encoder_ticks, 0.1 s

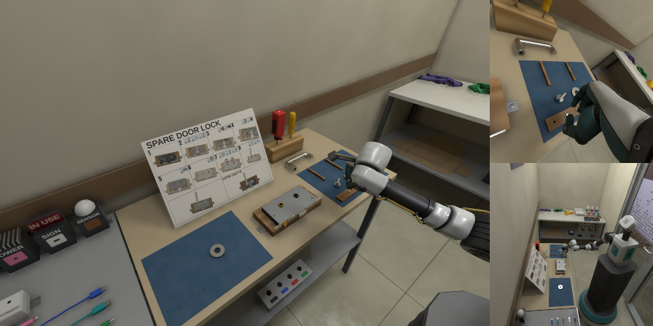R joints 4 35 108 0 -94 70, 414 -475 865, 2 0 -100, 41 -91 1, 7, tips 17 31 107, 18 63 108, 7 43 74, -10 41 66, -21 39 60. Torso joints 338. Base. Camera 288 238 1452, 51 -60 -61, -77 -63 -3
2095,2447,3280,2053,973,2841,7,17,31,107,18,63,108,7,43,74,-10,41,66,-21,39,60,338,0,0,2048

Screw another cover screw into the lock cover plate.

2096,2456,3256,2035,945,2900,7,17,30,107,18,63,108,7,43,74,-10,41,65,-21,39,60,338,0,0,2048
